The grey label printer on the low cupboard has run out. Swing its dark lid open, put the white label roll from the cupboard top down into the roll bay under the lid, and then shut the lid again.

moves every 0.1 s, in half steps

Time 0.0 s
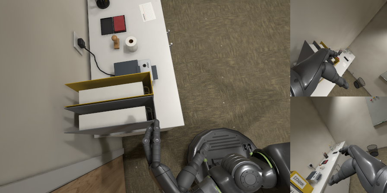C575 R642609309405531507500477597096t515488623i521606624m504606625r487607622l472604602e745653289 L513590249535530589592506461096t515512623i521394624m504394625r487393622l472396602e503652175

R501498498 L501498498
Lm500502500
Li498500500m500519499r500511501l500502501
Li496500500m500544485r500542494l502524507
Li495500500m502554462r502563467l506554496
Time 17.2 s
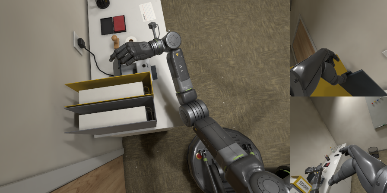C575 R642589309405531507499476597096t515488623i521606624m504606625r487607622l472604602e741638284 L461641320420547463543588520034t519487622i515421625m506456575r490460566l479461560e538666273

L426480486504500491500t497497501
L437486488
L459492490502500497500t498497500
R499498497 L483496494t499499501
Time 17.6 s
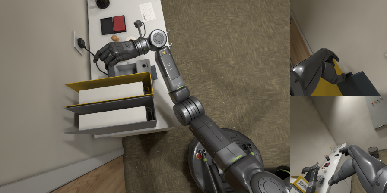C575 R642589309405532507499476597096t515488623i521606624m504606625r487607622l472604602e741638284 L448638318423552463547586522031t516485623i515421625m506456575r490460566l479461560e533659274

L497498498t499501501
hold
hold
hold
L506496499500502500500
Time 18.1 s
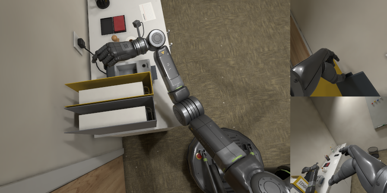C575 R642589309405532507500477597096t515488623i521606624m504606625r487607622l472604602e741638284 L448638318423552464547585522032t515485624i515421625m506456575r490460566l479461560e533659274

L522488507494508498500
L540482519487516494500
L551488535477528488500e535530501
L552498548470538483500t500503500i500497500
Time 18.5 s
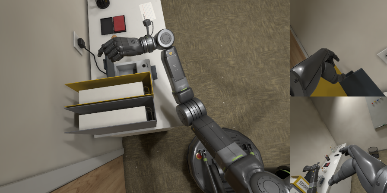C575 R642589309405532507499477597096t515488623i521606624m504606625r487607622l472604602e741638284 L455636324421553469554584505032t515486624i515421625m506456575r490460566l479461560e536663274

L549512557464544482500t500509500i500492500
L543518559464546482500t500514500i500487500
L537526561465546480500
L534528562465546480500
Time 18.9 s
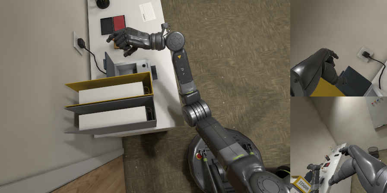C575 R642589309405532507499477597096t515488623i521606624m504606625r487607622l472604602e741638284 L464641337421557481561573468052t515499624i515408626m506456575r490460566l479461560e542669273

L533532564464546482500
L529534562464546482500
L526536559465546480500
L523538560465546480500
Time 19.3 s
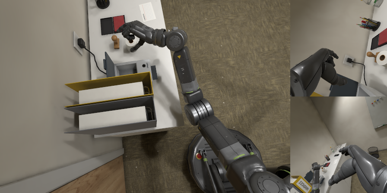C575 R642589309405532507499477597096t515488623i521606624m504606625r487607622l472604602e741638284 L470648350424564490553553434053t515500624i515407626m506456575r490460566l479461560e545668275

L522540559465546480500
L519544560465546480500
L515544557465546480500
L513548554465548480500
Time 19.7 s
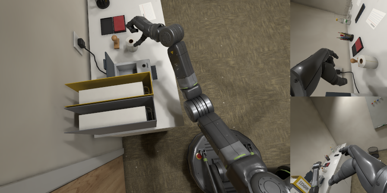C575 R642589309405532507500477597096t515488623i521606624m504606625r487607622l472604602e741638284 L474658362431572496533527410053t515500624i515407625m506456575r490460566l479461560e544663278

L507550548465546480500
L504554543465546480500
L498548529470538483500
L495538516479530489500
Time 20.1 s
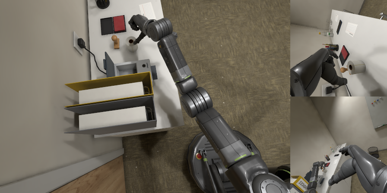C575 R642589309405532507500477597096t515488623i521606624m504606625r487607622l472604602e741638284 L475668371439580498508503400053t515500624i515407625m506456575r490460566l479461560e539651281

L495522504488516492500
hold
R501498498
L499498497
hold
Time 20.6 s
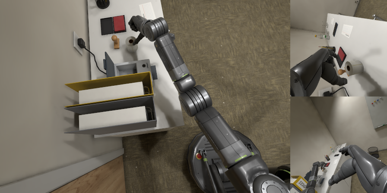C575 R642589309405532507499476597096t515488623i521606624m504606625r487607622l472604602e741638284 L474671371441581498503500400053t515500624i515407625m506456575r490460566l479461560e537648281

hold
L493512496t500499500
L486530496t500497500i500502500
L482544495t500494501i500504501m500500499r500500499l500500499
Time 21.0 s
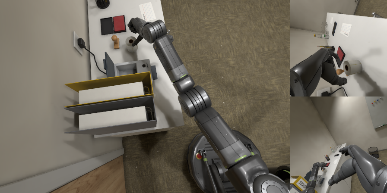C575 R642589309405532507499477597096t515488623i521606624m504606625r487607622l472604602e741638284 L473675371441581498503500400051t515498624i515408626m506456574r490460566l479461560e536648281

L482544495t500497500i500502500m500500499r499500500
L483542496t500498500i500501500
L488536497t500495500i500505500m500500499r500500499l500500499
L492524497t500497500i500502500m500500501r501500500l500500501
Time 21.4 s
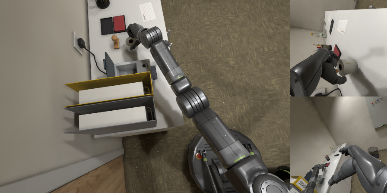C575 R642589309405532507499477597096t515488623i521606624m504606625r487607622l472604602e741638284 L469683371441581498503500400044t515493625i515413626m506456573r490460565l479461559e534648280

L495516497t500496500i500503500m500500501l500500501
Lt500497500i500503500r500500501
L499500497t500496500
Lt500496500i500503500
Li500503500
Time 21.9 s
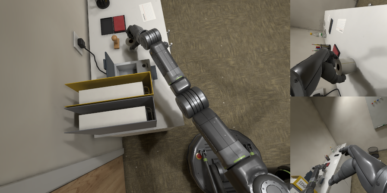C575 R642589309405532507499477597096t515488623i521606624m504606625r487607622l472604602e741638284 L469685371441581498503500400038t515490625i515417626m506456574r490460566l478461560e534648280

Lt500502500i500503500
Lt500498500i500502500l500500499
Lt500493499i500506499m500500498r500499498l500500498
Lt501487499i501510499m500500497r500500497l501500497
Lm500500497r500500497
Lt501487499i501512499m500500497r500500497l501499497
Li500512499m500500497r500500497
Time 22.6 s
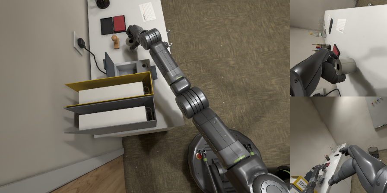C575 R642589309405532507499477597096t515488623i521606624m504606625r487607622l472604602e741638284 L469685371441581498503500400036t515488624i516418625m506456570r490460562l479460555e534648280

Lm500500497r500500497l500500498
Lm500500497r500500497l500500498
hold
L501496498t500488499m500500497r500499497l500499498
hold
Lm500500497l500499498
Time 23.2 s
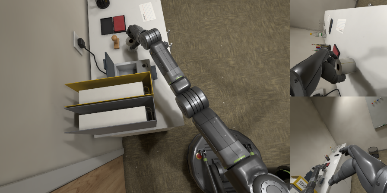C575 R642589309405532507499477597096t515488623i521606624m504606625r487607622l472604602e741638284 L469685371441581498503500400036t515488624i515418625m506456565r490459558l479459552e534647280

Lm500499498r499499499
hold
hold
L502468497m500499499r500499499l500499499
L502438494500494500500
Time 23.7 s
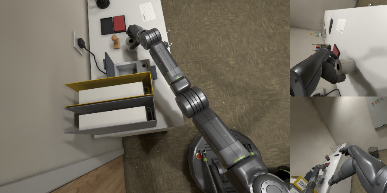C575 R642589309405532507499477597096t515488623i521606624m504606625r487607622l472604602e741638284 L469684371441581498503500400036t515488624i515418625m506455563r490458556l478458551e534647280

L500412488502474501500
L501412477500452500500
L498418463500438500500
L496436447500436500500
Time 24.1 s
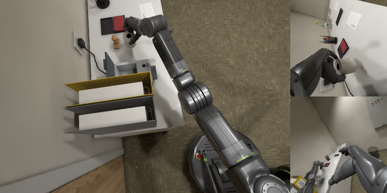C575 R642589309405532507499477597096t515488623i521606624m504606625r487607622l472604602e741638284 L468667366444581482530500405037t515488624i515418625m506454562r490458556l478458550e536640283

L492454428500434500500
L490462413500434500500
L488472397499440502500
L487480387499446502500
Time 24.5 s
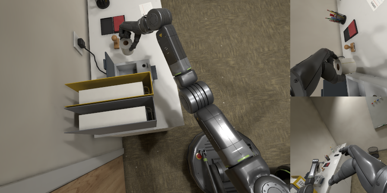C575 R642589309405532507499477597096t515488623i521606624m504606625r487607622l472604602e741638284 L467659350457581461567501426037t515488624i515418625m506454562r490458556l478458550e536642283

L487490380498456499500
L487494383498464499500
L489500398498478499500
L493502422497490501500
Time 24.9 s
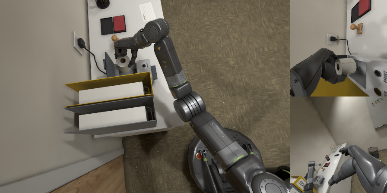C575 R642589309405532507499477597096t515488623i521606624m504606625r487607622l472604602e741638284 L465658327468581452584501445037t515488624i515418625m506454562r490458556l478458550e532655276

L496502455
hold
hold
L501498498498498499500
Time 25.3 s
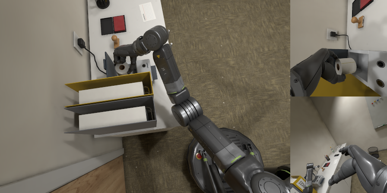C575 R642589309405532507499477597096t515488623i521606624m504606625r487607622l472604602e741638284 L464659322468581451584501446037t515488624i515418625m506454562r490458556l478458550e531659273

hold
hold
hold
L502508501
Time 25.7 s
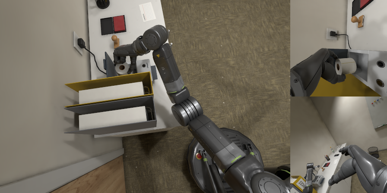C575 R642589309405532507499477597096t515488623i521606624m504606625r487607622l472604602e741638284 L464659322469581450585500447037t515488624i515418625m506454562r490458556l478458550e531658273

L502522501t499488499r500499500
L502546501
L501560498
L501568498
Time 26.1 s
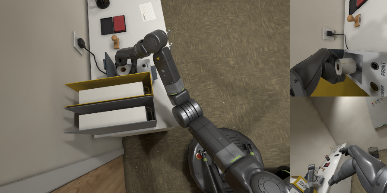C575 R642589309405532507499477597096t515488623i521606624m504606625r487607622l472604602e741638284 L464667322469581450585500447036t514488624i515418625m506454562r490457556l478458550e532662272

L501562498503500499500
L501548498
L501534498
L501522498
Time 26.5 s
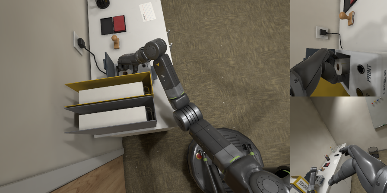C575 R642589309405532507499477597096t515488623i521606624m504606625r487607622l472604602e741638284 L464678322469581451585500447036t514488624i515418625m506454562r490457556l478458550e534668269

L501514498t500491499i501509499
L501506498t500497500i500503500
Lt500501500i500499500
Lt500501500i500499500
Lt500502500i500498500
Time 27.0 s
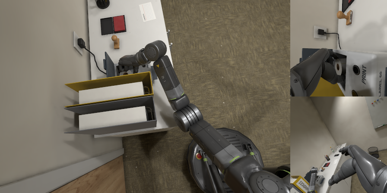C575 R642589309405532507499477597096t515488623i521606624m504606625r487607622l472604602e741638284 L465680322469581451585500447040t514490624i515415625m506454562r490457556l478458550e534668268

Lt500502500i500498500
Lt500505500i500496500m500501502r500501501l500501501
Lt501504500i500497500m500502506r500500503l501503503
Li500499500m500502507r500501504l500501503
Lm500501507r500503505l501501506
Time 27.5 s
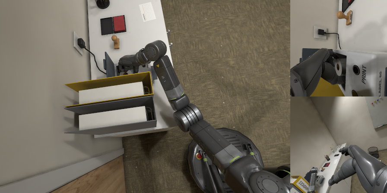C575 R642589309405532507499477597096t515488623i521606624m504606625r487607622l472604602e741638284 L465680322469581451585500447044t515494624i515412625m506457569r490458559l478460553e534668268

Lm500500506r500502506
Ll500500503
Lr500500503l500500502
Lr500500502
hold
Ll500501501
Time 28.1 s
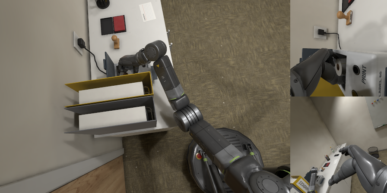C575 R642589309405532507499477597096t515488623i521606624m504606625r487607622l472604602e741638284 L465680322469581451585500447045t515494624i515412625m506457574r490460566l478460559e534668268

L501486498
L501466498
L502438501499498502500l501500500
L504418505495498504500
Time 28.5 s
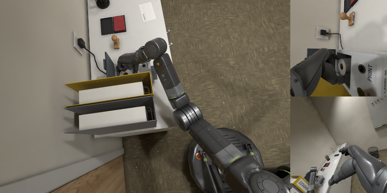C575 R642589309405532507499477597096t515488623i521606624m504606625r487607622l472604602e741638284 L465675322469581450585500447045t515494624i515412625m506457574r490460566l478461559e533666270

L507406512488500507500
L511402516479500510500
L509402520473500516500
L506404520469498518500
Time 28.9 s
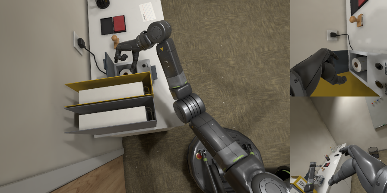C575 R642589309405532507499477597096t515488623i521606624m504606625r487607622l472604602e741638284 L466656325464572441585500447045t515494624i515412625m506457574r490460566l479461559e533653277

L490416515472498518500
L465438506479500515500
L446468496487500509500
L438494489
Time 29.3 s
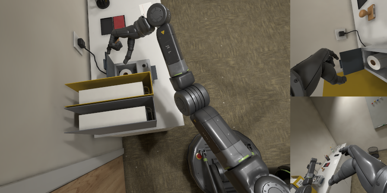C575 R642589309405531507499477597096t515488623i521606624m504606625r487607622l472604602e741638284 L460643327458558430586500448045t515494624i515412625m506457574r490460566l479461559e531639281

L450516489499500502500
L469536492
L503536499
L534522506501500498500
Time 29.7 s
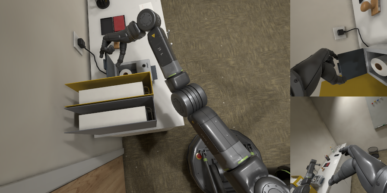C575 R642589309405532507499477597096t515488623i521606624m504606625r487607622l472604602e741638284 L453648326458557429586500449045t515494624i515412625m506457574r490460566l479461559e529638280

L558508509500498496500
L573506511502494494500
L578516512500492493500
L581528514501492491500
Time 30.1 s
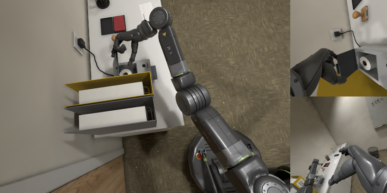C575 R642589309405532507499477597096t515488623i521606624m504606625r487607622l472604602e741638284 L467651328462559429587497451045t515494624i515412625m506457574r490460566l479461559e534643282

L576542511501492491500
L567552510501490491500
L552558507501490491500
L539560506501492491500
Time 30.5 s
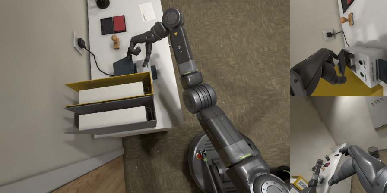C575 R642589309405532507499477597096t515488623i521606624m504606625r487607622l472604602e741638284 L481661331470561427590492456045t515494624i515412625m506457574r490460566l479461559e541647284

L527554503502494494500
L516546501500496496500
L507536500502496497500
L503530499
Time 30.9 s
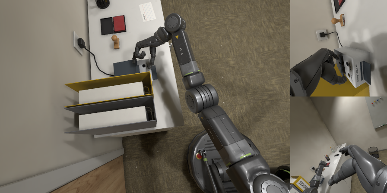C575 R642589309405532507499477597096t515488623i521606624m504606625r487607622l472604602e741638284 L484671332475563426591489460045t515494624i515412625m506457574r490460566l479461559e543649284

L503524499501498498500
L502526497
L499524497i504500501
hold
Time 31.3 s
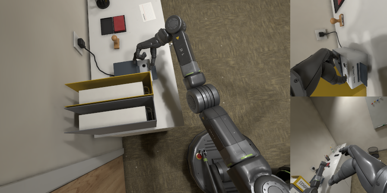C575 R642589309405531507500476597096t515488623i521606624m504606625r487607622l472604602e741638284 L485673332474563427592492461045t515494624i512412625m506457574r490460566l479461559e544649284

Li505501501
hold
Li506500501
L499518494
Li507500501
